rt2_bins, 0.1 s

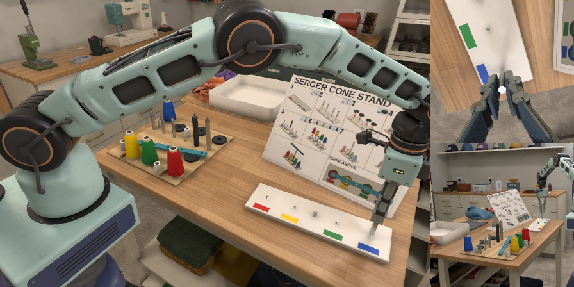R 454 -503 98, 0 0 -100, 100 2 0, 10. Base. Camera -137 -479 597, 67 50 -54, 58 -81 -3

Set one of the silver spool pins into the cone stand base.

0 128 128 126 128 128 128 255 128 128 128
